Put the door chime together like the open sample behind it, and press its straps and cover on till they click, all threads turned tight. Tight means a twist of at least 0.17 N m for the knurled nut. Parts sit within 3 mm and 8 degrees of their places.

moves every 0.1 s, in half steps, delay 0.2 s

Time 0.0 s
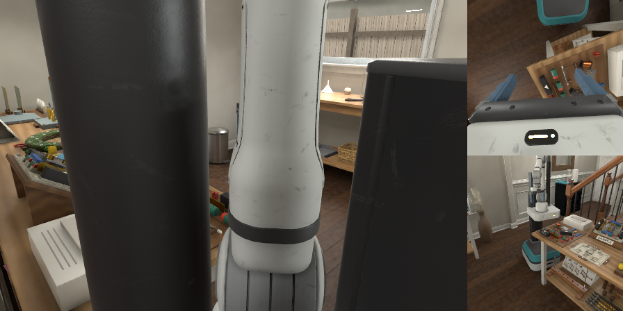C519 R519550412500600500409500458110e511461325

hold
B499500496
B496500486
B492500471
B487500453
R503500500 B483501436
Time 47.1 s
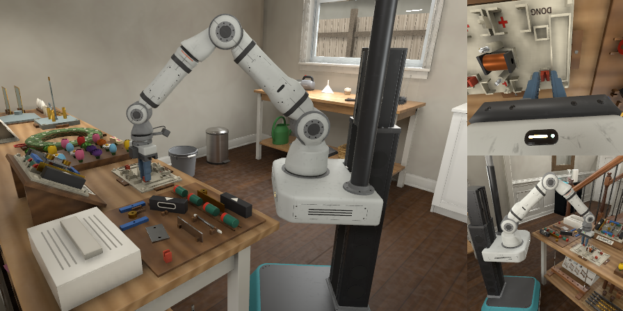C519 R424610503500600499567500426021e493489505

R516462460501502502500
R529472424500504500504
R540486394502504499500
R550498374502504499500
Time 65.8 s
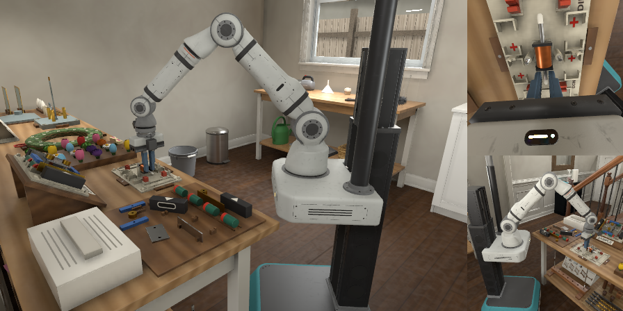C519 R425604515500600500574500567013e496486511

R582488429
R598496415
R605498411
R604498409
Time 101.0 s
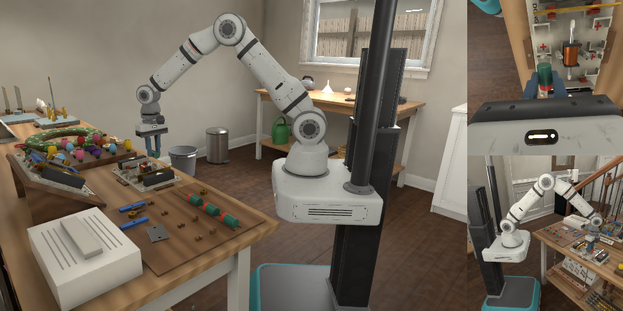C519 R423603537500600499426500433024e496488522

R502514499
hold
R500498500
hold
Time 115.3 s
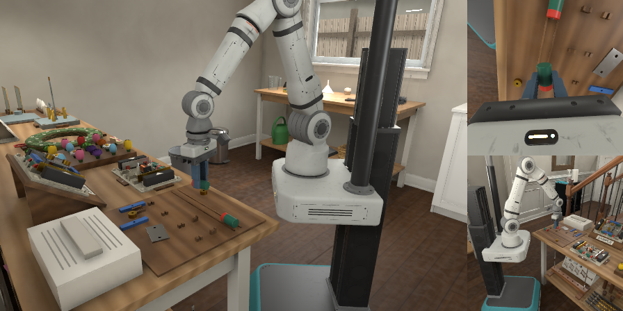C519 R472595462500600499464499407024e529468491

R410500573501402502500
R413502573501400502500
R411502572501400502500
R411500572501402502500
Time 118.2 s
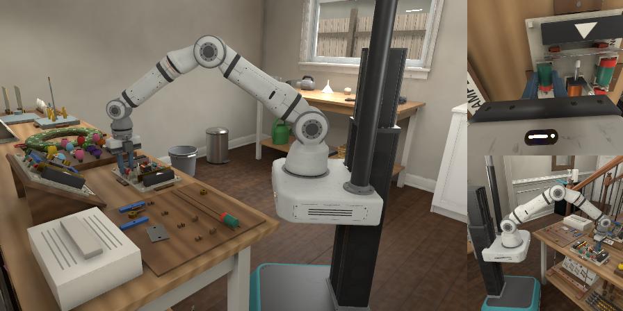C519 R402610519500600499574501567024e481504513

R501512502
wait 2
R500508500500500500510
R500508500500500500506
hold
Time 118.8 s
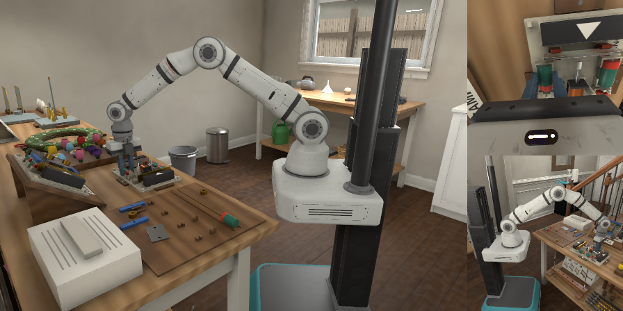C519 R402612519500600499574501567024e481504513

hold
hold
hold
R500492500
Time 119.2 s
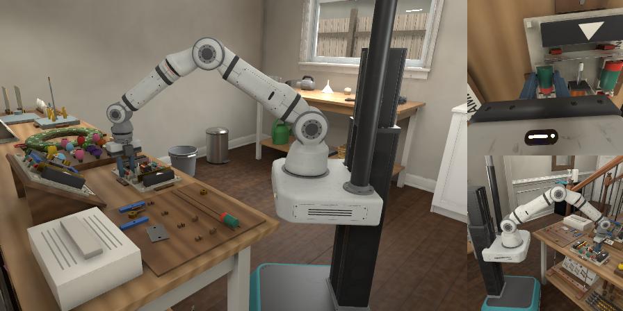C519 R402613519500600499574501567030e480505513

R500478500
R501458502
R503438500
R512432490
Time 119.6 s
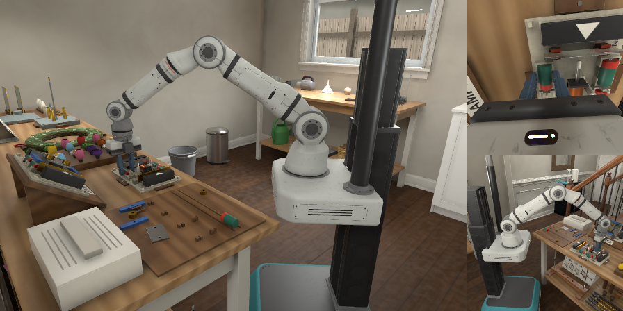C519 R402609519500600499574501567030e482502513

R530436474
R554456453502500499504
R578478432
R596494419
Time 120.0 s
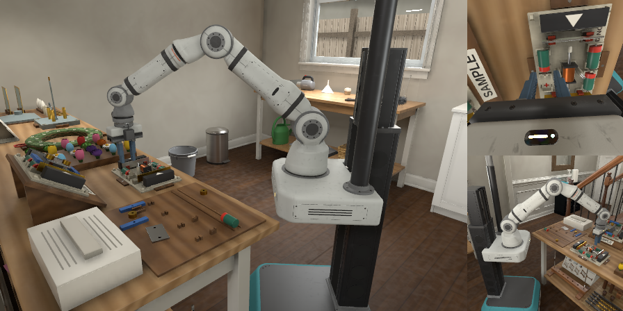C519 R408596514500600499574501567031e489493510

R602498414
R604500412
R604500412
R604500412
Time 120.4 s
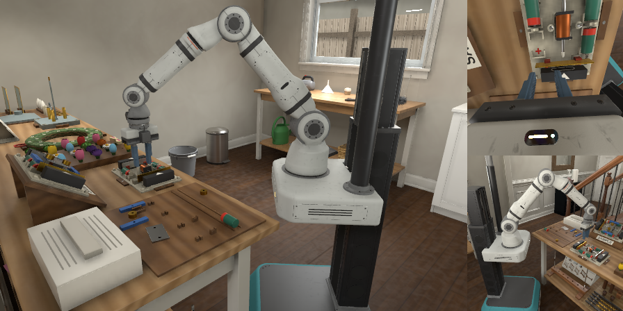C519 R431596494500600500574500567034e503481502

R602498414
R604500412
R604500412
R604500412
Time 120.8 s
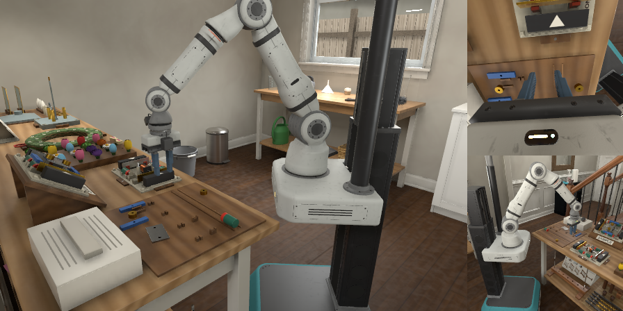C519 R450596478500600500574500567034e516473495

R601498412
R603498411
R603500411
R601500412
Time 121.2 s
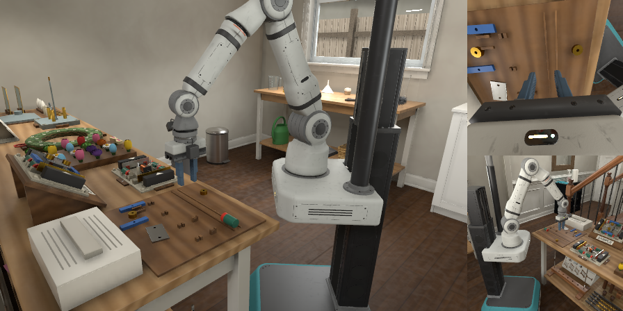C519 R474595458500600500574500567034e528469489

R600500411
R589508420
R571524438
R542536460
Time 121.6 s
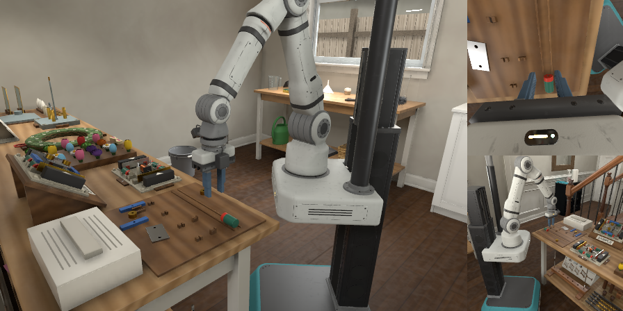C519 R492596442500600500574500567034e537467483

R519538479500500500500
R506530492
hold
R500504500
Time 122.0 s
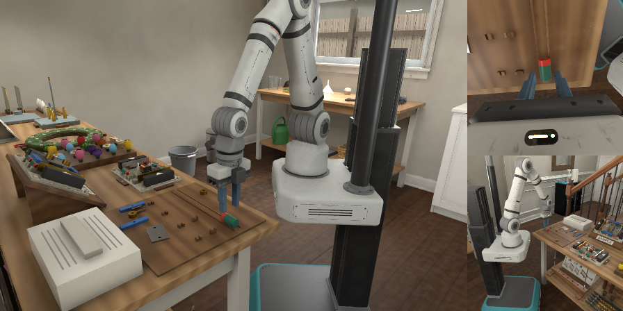C519 R498603437500600500574500567034e535470477

hold
hold
R498508501
R498518501
R500526500
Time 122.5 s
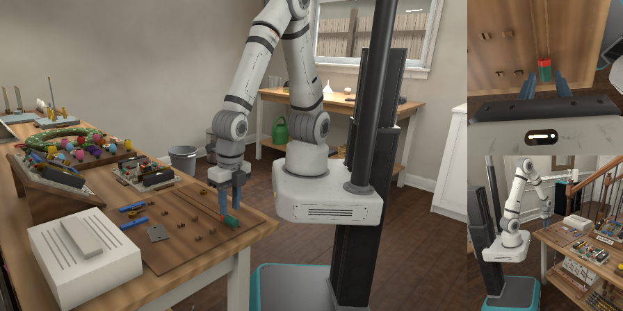C519 R498604437500600500574500567034e535470477

R500530500
R500528500
R500522500498498501466
R500512500
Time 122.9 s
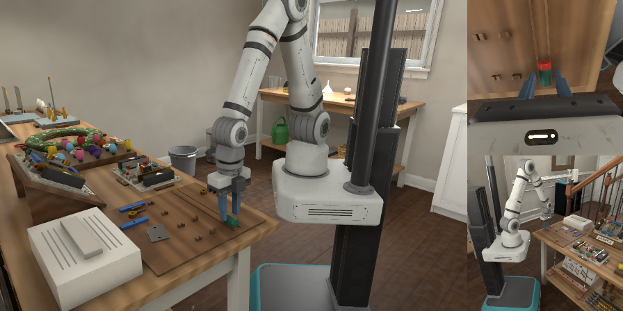C519 R498609437500600500574500567034e531472473

R500504500500500500500
hold
R500496500
R500482500
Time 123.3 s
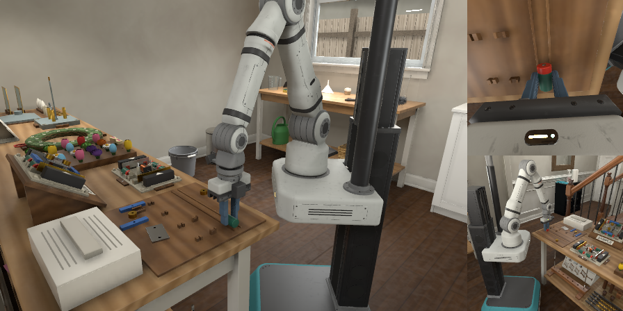C519 R498611437500600500574500567024e530473472

R498462501
R492438507500508500500
R480428517499522498500
R455446537499548498500
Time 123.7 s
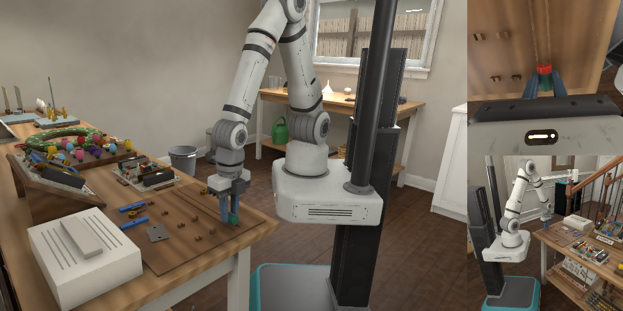C519 R498606438500600500574500567024e534470477

R429472559500574500500
R411492572501592502500
R407496579501598502500
R405500580500602500500
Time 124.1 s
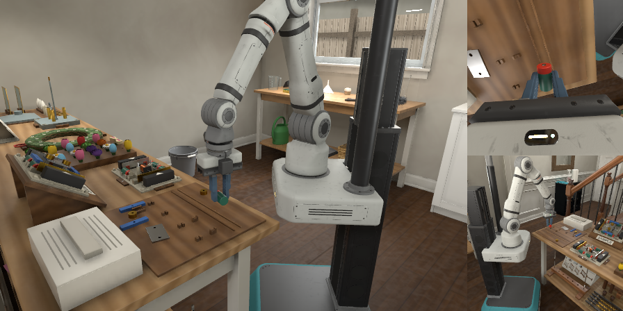C519 R487597446500600499595500533024e533468485

R402502580500604500500
R402502580501604502500
R404500581503602500500
R402500580500602500500
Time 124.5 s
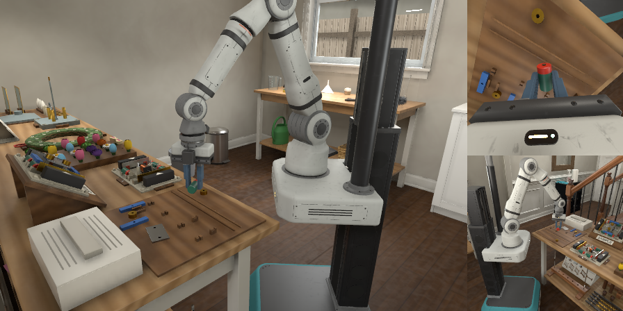C519 R467597463500600499592500461024e523471490

R402502580500602500500
R402502580501602502500
R402500580501602502500
R404500578500602500500
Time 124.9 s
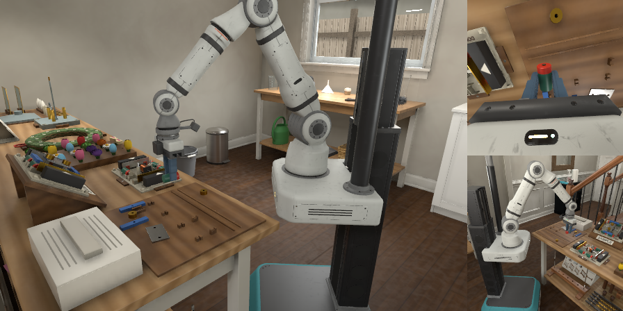C519 R447597479500600499541499409024e512476496

R404500578500602500500
R405500577500602500500
R410504573501596502500
R428520560501576502500
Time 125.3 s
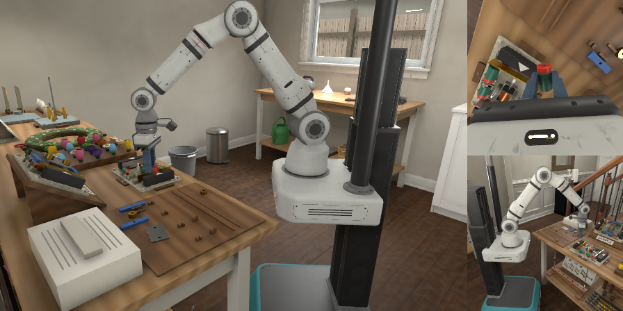C519 R427597496500600499469499405024e499484503

R449538542500554500500
R473544521500530500500
R491540508501512502500
R500524500
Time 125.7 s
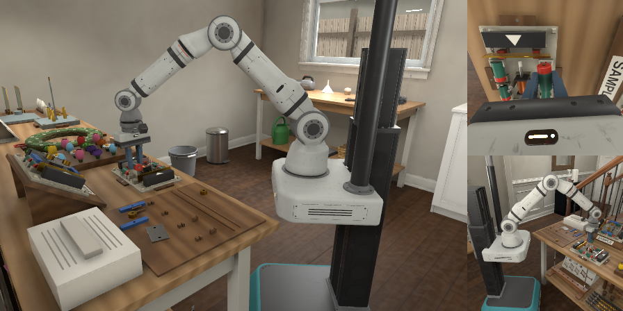C519 R413604507500600499426499432024e489493507

hold
hold
hold
hold
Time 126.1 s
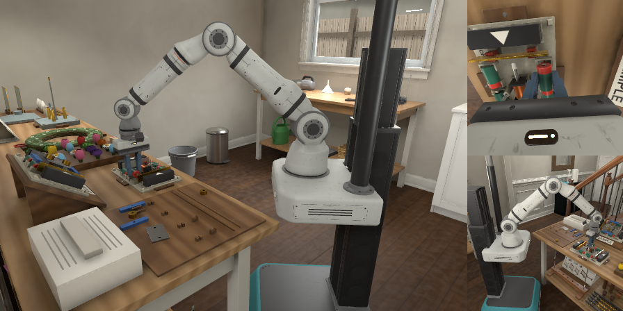C519 R413607507499600500426499433024e488494507

hold
R500502500
R500506500
R500508500
R502508499
R502512499
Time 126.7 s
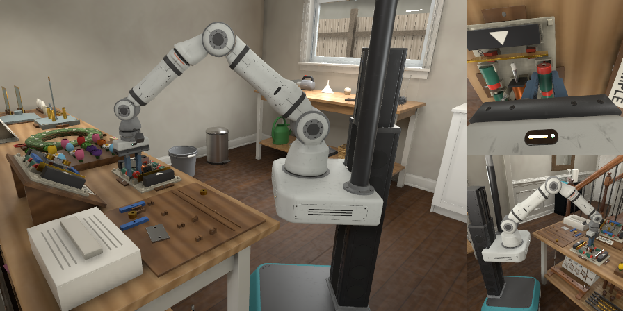C519 R413608507499600499426499433024e488494507

R500518500
R500520500
R500518500
R500518500
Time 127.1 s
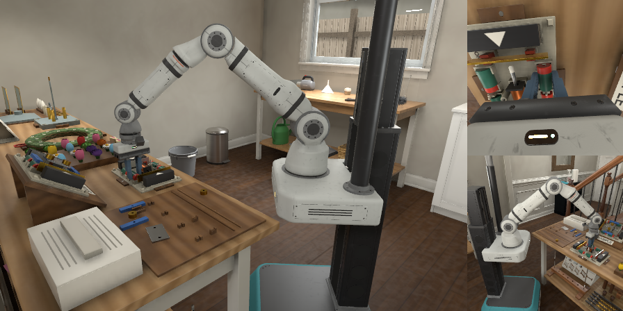C519 R413610507499600499426499433024e487496507

hold
hold
hold
R502510499499500498510
R502510499499500498506
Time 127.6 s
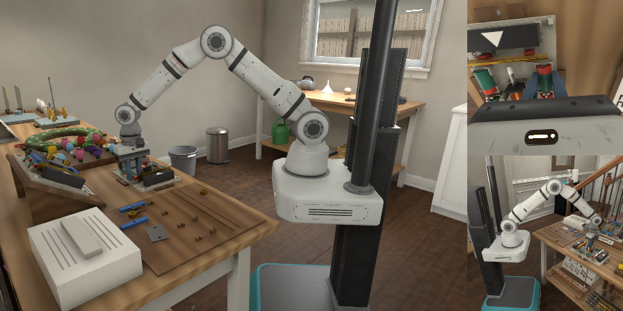C519 R413611507499600499426499433024e486496507

hold
R501498502
R501494502
R498484501
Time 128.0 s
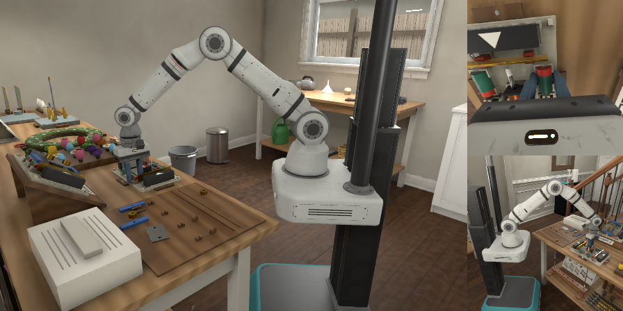C519 R413613507500600499426499433030e486497507

R500470500
R502454493501496502500
R507446481500488500495
R516456452500470500500
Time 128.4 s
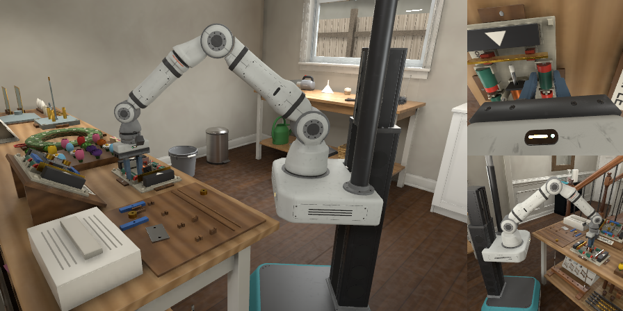C519 R413607507499600499427499432030e488494507

R522474422500452500500
R531490396500434500500
R537496381500424500500
R539500374500420500500
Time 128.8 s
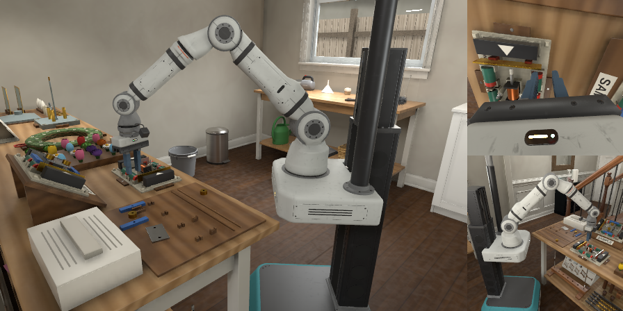C519 R418601489500600499458499409025e493489500

R539500371500420500500
R539500371500420500500
R537500372498420501500
R537500375498420501500
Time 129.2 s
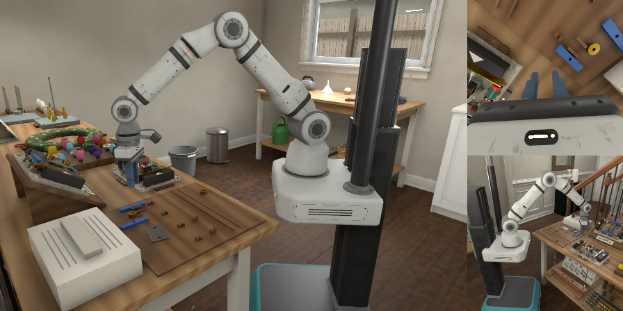C519 R425601465500600500508500400025e497488487

R537502381500424500500
R531512399500438500500
R524524424499454498500
R511532458499472498500
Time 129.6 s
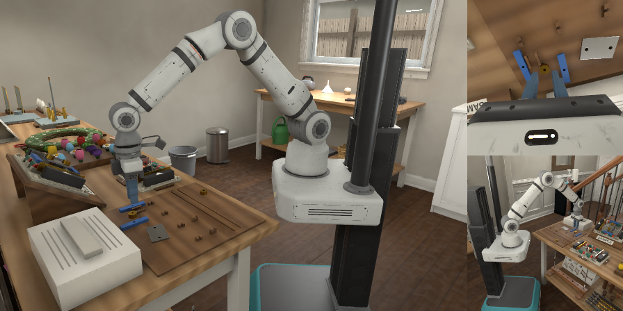C519 R432602441499600500557500418025e500490475

R504532480498488501500
R502522496
R502508499500500500500
hold
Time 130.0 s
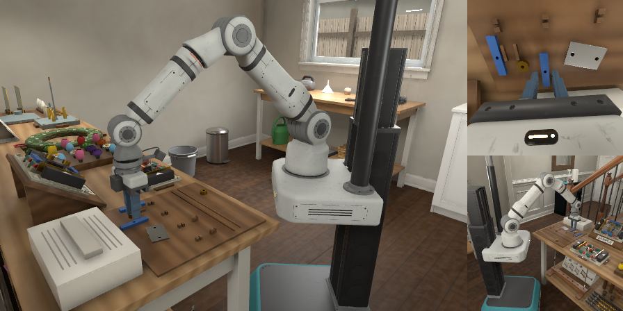C519 R434608435499600499568500426025e499493471

hold
R498510501
R498520501
R500526500
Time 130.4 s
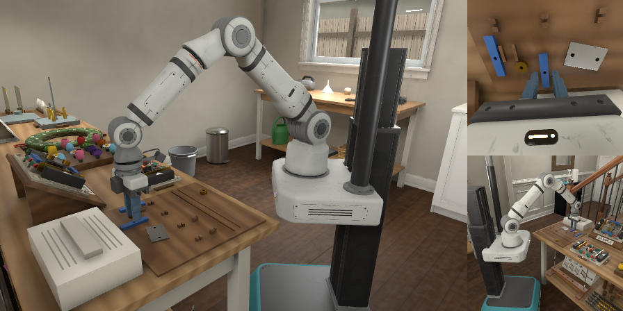C519 R434609435499600499568500426025e499493471

R503522500500500500475
R500512500
R500504500
hold
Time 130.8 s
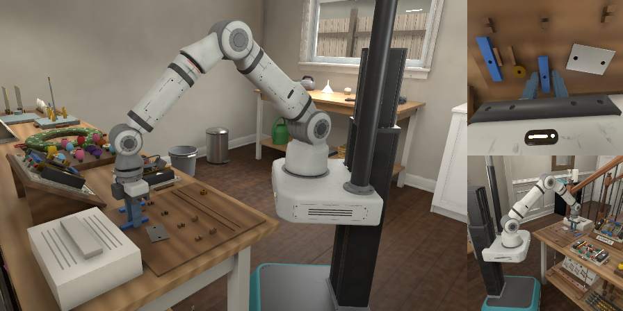C519 R434613435499600499568500426021e497495470

hold
R500500500
R500498500
R498482501
R498464507500496500500
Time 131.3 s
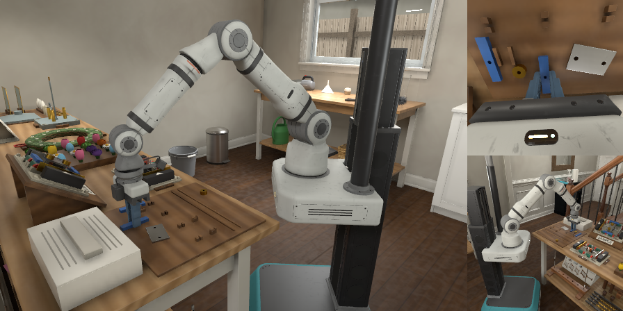C519 R434613435499600499568500426015e497495470

R489444530500482500500
R482440558500466500500
R468458594500448500500
R459484620502432499500
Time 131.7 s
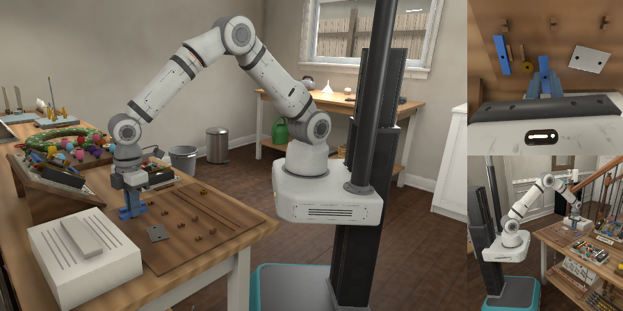C519 R432603441499600499576500435015e500490475

R454498636502422499500
R452500640502420499500
R453498639501420502500
R452500637501420502500
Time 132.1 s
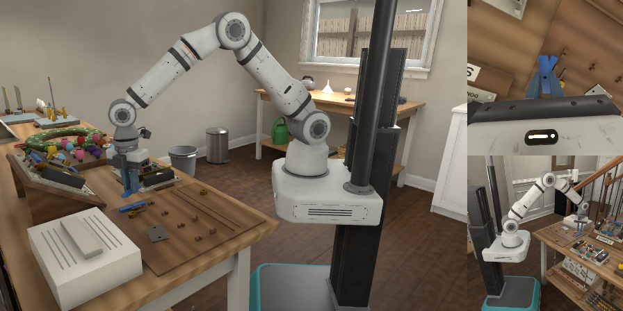C519 R423601468500600499598499482015e496489489

R452500637501420502500
R454500636500420500500
R457500622500426500500
R466502604501438502500
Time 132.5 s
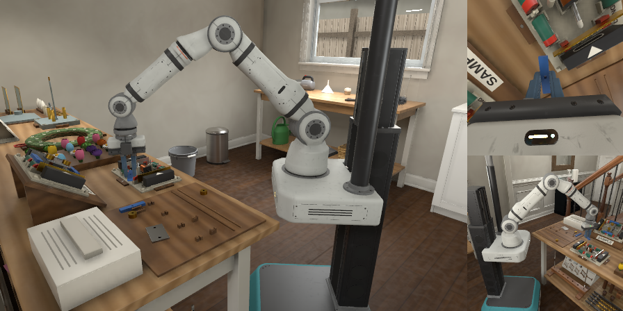C519 R413601496500600499592500538015e491492502

R475506572501458502500
R486510542501476502500
R495508515500490500500
R500502503500496500500
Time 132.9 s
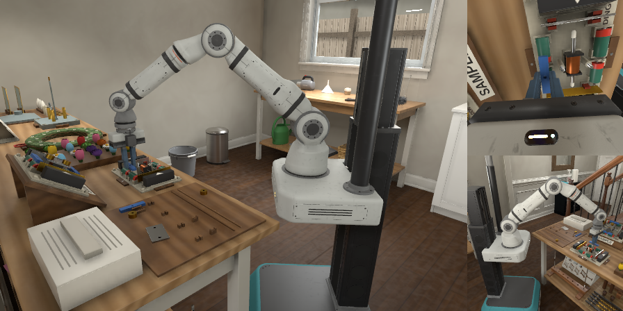C519 R407603513500600499575501567015e487496510

hold
hold
R499504498
R500506500
R502510499
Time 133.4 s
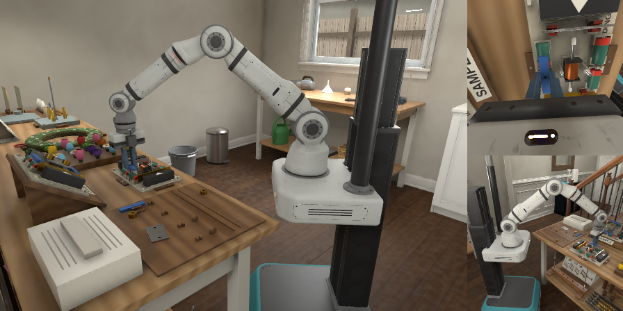C519 R408603513500600499574501567015e487496510

R502510499
R500514500
R500518500
R500520500
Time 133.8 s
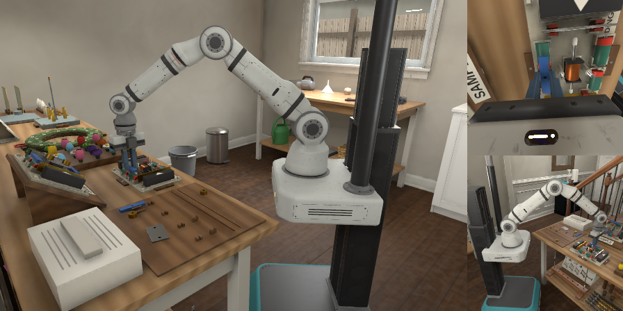C519 R408605513500600499574501567015e486497510

R500522500
R500530500
R500536500
R500536500
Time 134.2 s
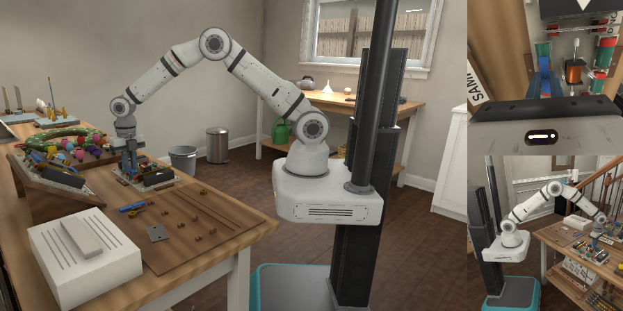C519 R407606513499600499574501567015e485498510

hold
hold
R500522500
R500512500
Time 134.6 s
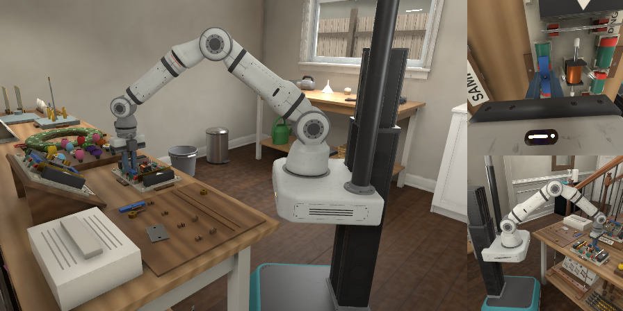C519 R408607513499600499574501567015e485498510

R500504500
R500498500
R500496500
hold
